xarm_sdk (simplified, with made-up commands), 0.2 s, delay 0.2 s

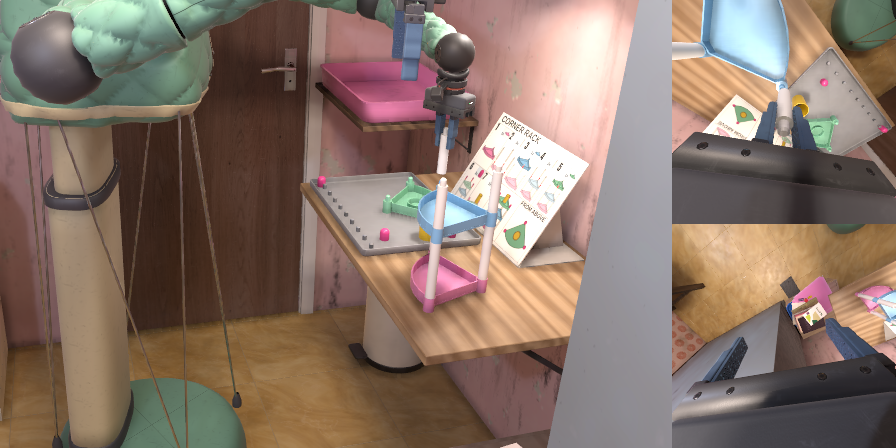R 524 -764 1462, 0 0 -100, 0 100 0, 110. L 726 -71 1112, 0 0 -100, -72 70 0, 21. Base. Camera 382 -1832 1712, 5 91 -42, 100 -3 5
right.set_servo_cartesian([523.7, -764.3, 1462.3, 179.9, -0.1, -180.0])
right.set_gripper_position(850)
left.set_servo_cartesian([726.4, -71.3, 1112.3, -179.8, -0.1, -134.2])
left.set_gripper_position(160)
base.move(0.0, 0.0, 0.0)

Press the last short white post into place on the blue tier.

right.set_servo_cartesian([523.2, -763.0, 1463.1, 180.0, -0.1, -180.0])
left.set_servo_cartesian([729.7, -75.9, 1112.7, -179.7, -0.1, -134.2])
left.set_gripper_position(2)
base.move(0.0, -0.1, 0.0)
